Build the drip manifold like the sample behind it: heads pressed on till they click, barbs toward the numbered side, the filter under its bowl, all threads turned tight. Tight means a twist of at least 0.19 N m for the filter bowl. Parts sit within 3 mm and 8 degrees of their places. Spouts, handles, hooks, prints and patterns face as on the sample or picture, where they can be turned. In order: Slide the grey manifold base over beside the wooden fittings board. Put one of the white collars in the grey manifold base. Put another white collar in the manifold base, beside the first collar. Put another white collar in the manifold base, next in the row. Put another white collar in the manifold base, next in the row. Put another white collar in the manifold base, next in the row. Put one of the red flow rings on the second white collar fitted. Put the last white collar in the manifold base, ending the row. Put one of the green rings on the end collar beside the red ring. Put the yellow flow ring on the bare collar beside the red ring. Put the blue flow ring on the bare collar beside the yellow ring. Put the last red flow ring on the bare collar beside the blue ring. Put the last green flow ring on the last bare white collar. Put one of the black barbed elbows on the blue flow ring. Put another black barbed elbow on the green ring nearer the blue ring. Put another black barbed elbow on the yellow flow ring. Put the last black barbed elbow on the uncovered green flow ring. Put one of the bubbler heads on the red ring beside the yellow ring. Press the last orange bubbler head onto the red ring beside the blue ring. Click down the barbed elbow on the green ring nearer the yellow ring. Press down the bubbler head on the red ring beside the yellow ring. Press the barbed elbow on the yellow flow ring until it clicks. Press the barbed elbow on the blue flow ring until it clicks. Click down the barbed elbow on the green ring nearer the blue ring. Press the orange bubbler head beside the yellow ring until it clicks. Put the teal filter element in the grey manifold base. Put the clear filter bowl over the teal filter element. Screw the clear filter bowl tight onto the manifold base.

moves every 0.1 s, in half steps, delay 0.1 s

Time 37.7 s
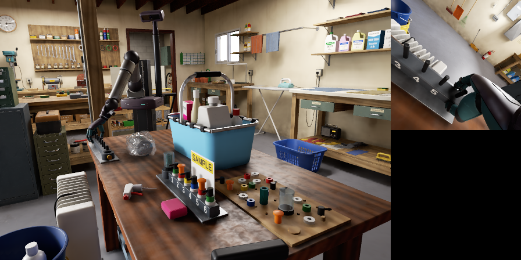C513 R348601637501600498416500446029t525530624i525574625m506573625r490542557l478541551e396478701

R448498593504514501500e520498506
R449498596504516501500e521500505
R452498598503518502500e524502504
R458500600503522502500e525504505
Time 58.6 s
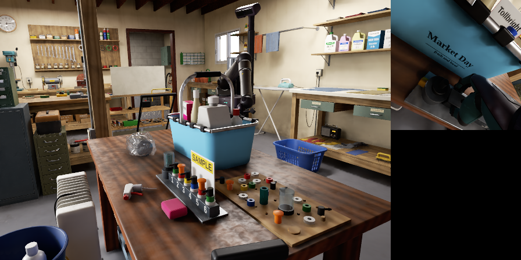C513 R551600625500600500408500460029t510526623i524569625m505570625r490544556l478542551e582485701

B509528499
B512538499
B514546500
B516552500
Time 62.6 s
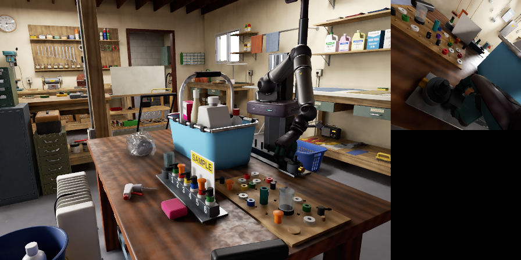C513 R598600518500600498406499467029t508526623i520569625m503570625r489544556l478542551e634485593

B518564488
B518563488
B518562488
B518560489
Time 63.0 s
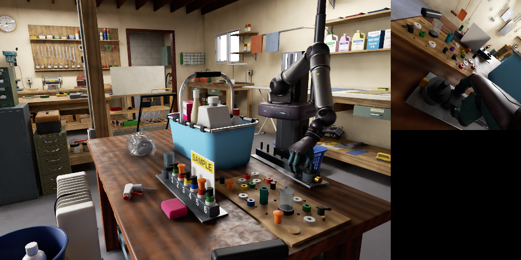C513 R604601496500600498405499470029t508525623i520569625m503570625r489543556l478542551e643485566

B517557489
B515552490
R511498476 B513547491
B511542492
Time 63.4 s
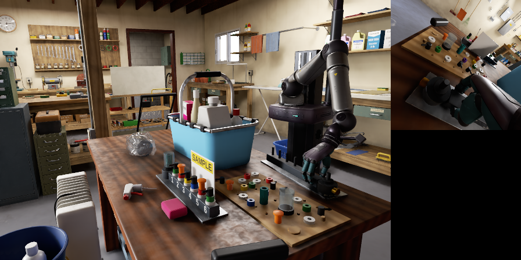C513 R609601470499600498404499473029t508526623i520569625m503570625r489543556l478542551e650485542

B510535493
B508527495
B506520496
B503512498
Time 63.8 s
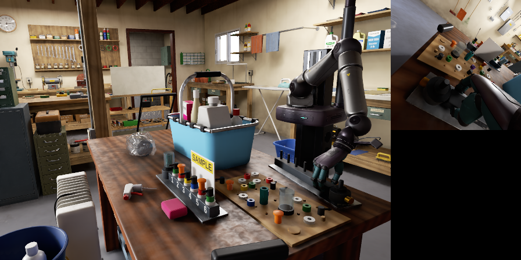C513 R612601456499600498403499475029t509526623i520569625m503570625r489543556l478542551e654485526

hold
hold
hold
hold
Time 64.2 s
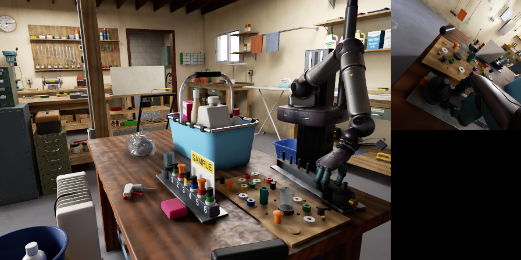C513 R612601454499600498403499475029t510526623i520569625m503570625r489543556l478542551e655485523

hold
hold
hold
hold
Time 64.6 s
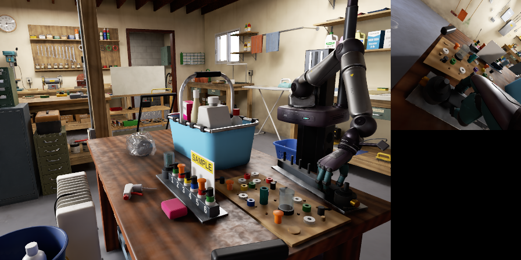C513 R613601453499600499403499474029t510526623i520569625m504570625r490543556l478542551e655485523

hold
hold
hold
hold
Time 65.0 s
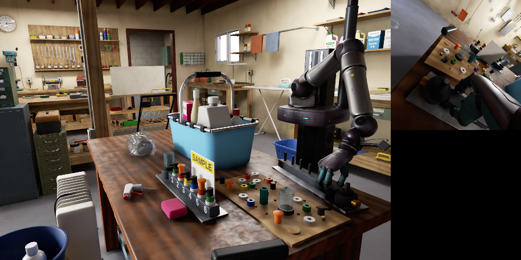C513 R613601452500600499403499474029t510525623i520569625m504569625r490543556l478542551e655485523

R501498503500500500500t511552471i500470488m501472487
Rt504526492i501486497m501487496
Rt499500500i500501500m497500500
Rt499498500i499503500m495502500
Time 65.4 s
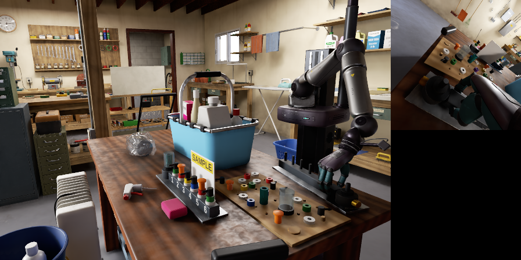C513 R613600452499600498403499474030t511524623i521569625m507570625r490543556l478542551e655485523

Rt500496500i499504500m498504500
Rt501490500i500510500m500509500r500499502l500499501
R499498502t503491500i502508500m501509500r500498506l501498505
Rt503496501i503502500m502503500r500499504l500499504
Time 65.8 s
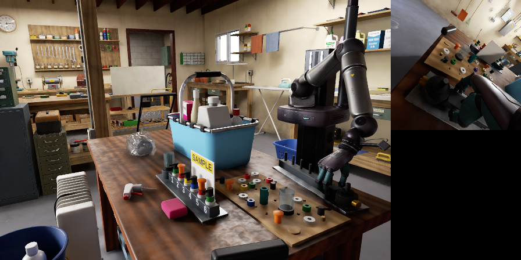C513 R613601452499600499403499474046t511517624i520578626m504577625r490543557l478541552e655485523

Rt503501501m502498500r500498506l501498504
R501496503r500499505l501498503
R501492503r500499506l501499503
R501478503r500500504
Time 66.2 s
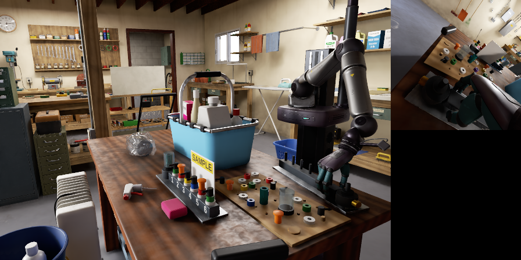C513 R613600452500600499403499474047t514516624i523577626m506577625r490540564l479538557e655485523

R501462503r500500504l500500501
R501440503r500500502l500500501
R501422503
R501410503r500500499
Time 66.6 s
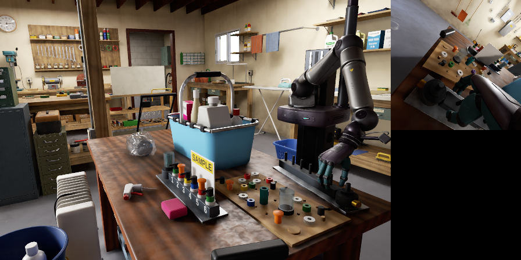C513 R613593452500600499403499474046t515516625i523577626m506577625r490540568l478539559e654482525

R498408503500498500500r500500498
R494414505500492500500
R487426508500486500500
R483442510502480501500
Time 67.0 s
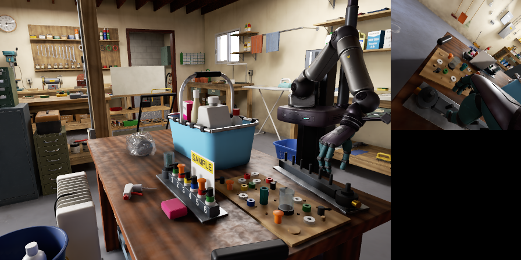C513 R613579453500600499404499471046t515516625i523577626m506577625r490540567l478539559e653472531

R482458512503476499500
R482472512501478498500
R485484511500480500500
R489492509500486500500
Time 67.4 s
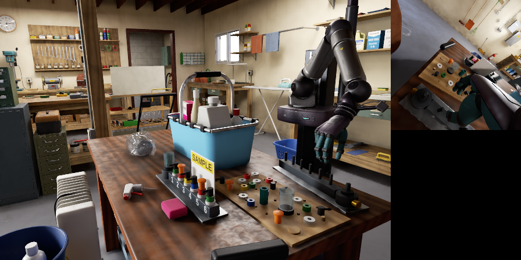C513 R610572454500600500409500459046t515516625i523577626m506577625r490540567l478539559e649466536

R494496505
R497498505500496500500
hold
hold
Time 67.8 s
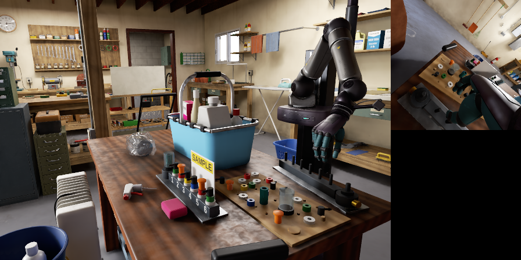C513 R608571455500600500411500455046t515516625i523577626m506577625r490540567l478539559e648464538

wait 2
R501500503
Re496496492
Re498492489
Re500488486
Re505488482
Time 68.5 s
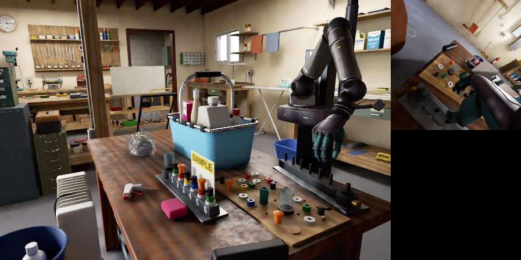C513 R608571455500600500411500455046t515516625i523577626m506577625r490540567l478539559e647463537

Re506486480
Re508486478
R499500502e509484477
Re510484475
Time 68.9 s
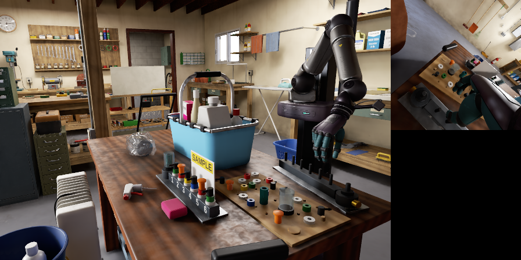C513 R609572455500600500411500455046t515516625i523577626m506577625r490540567l478539559e648460534

Re508482474
Re510482475
Re510484475
Re511484476
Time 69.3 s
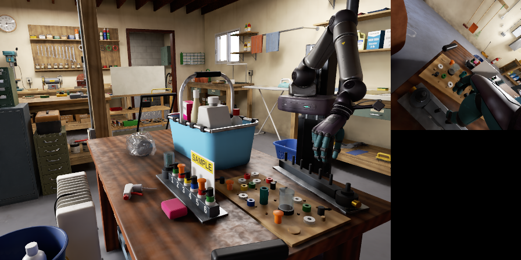C513 R608572455500600500411500454046t515516625i523577626m506577625r490540567l478539559e649457530

Re511486476
Re511486476
Re510486478
Re510488478
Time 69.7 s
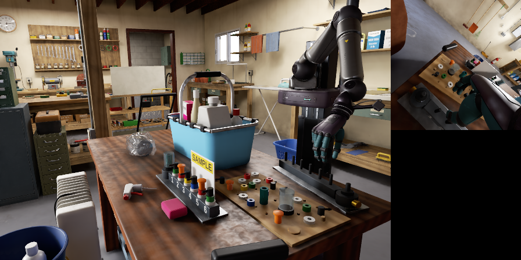C513 R608572455500600500411500454046t515516625i523577626m506577625r490540567l478539559e651454526

Re509488480
Re509488480
Re509490480
R502496504e509492484
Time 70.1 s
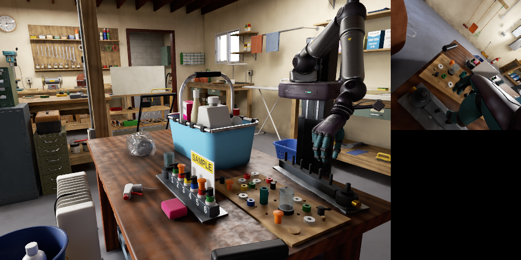C513 R608572455500600500411500454046t515516625i523577626m506577625r490540567l478539559e653452523

Re506494487
Re506496492
Re503498492
hold
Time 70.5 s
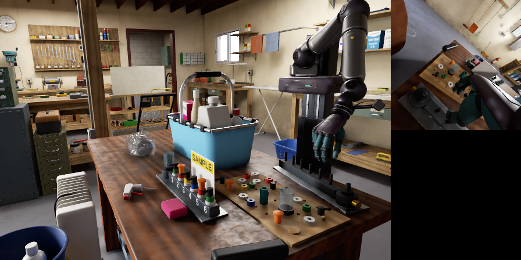C513 R609572455500600500411500454046t515516625i523577626m506577625r490540567l478539559e654450521

Re501500496
hold
hold
hold
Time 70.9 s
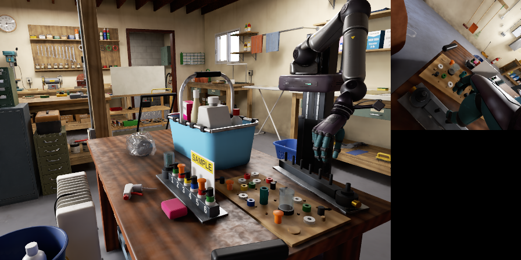C513 R608572455500600500411500454046t515516625i523577626m506577625r490540567l478539559e654450520

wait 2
R499496504 B500501500
R498498506
R500498507 B500502500
R499498509 B501503499
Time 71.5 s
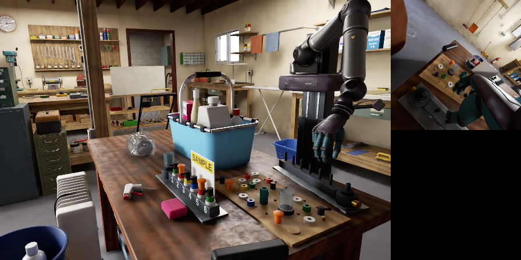C513 R608571455500600500411500455046t515516625i523577626m506577625r490540567l478539559e655450520

R499498512 B501504499
R498498511 B501505499
R498498513 B501506499
R498496513 B501506498
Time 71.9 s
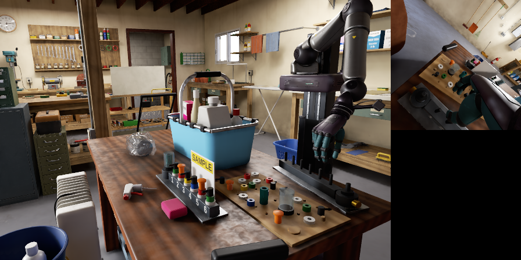C513 R608572455500600500411500455046t515516625i523577626m506577625r490540567l478539559e656450518

R497498518500498500500 B501506498
R496498519 B501507498
R498498520 B501508498
R496498519 B502509498
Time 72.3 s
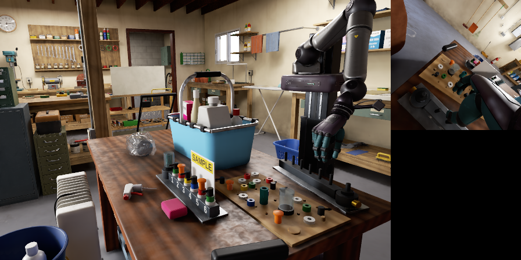C513 R608572455500600500411500455046t515516625i523577626m506577625r490540567l478539559e657449516

R497498522 B502509498
R496498524500498500500 B502510497
R495496525 B502510497
R496496527 B502511497
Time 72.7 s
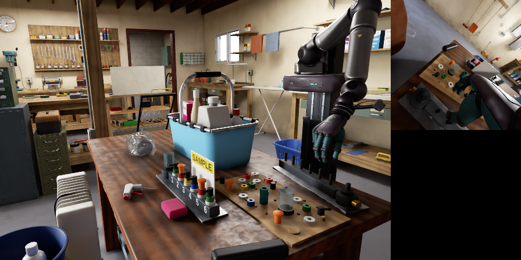C513 R608572454500600500411500455046t515516625i523577626m506577625r490540567l478539559e660448513

R496498527500498500500 B502512497
R495498528 B502512497
R494498530 B502512497
R493498532500498500500 B502513497
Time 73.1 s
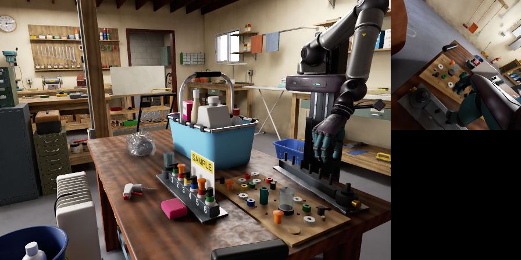C513 R608571454500600500411500455046t515516625i523577626m506577625r490540567l478539559e664448509

R494498533 B502514496
R496500531 B502514496
R493500534500498500500 B503514496
R493498534 B503515497
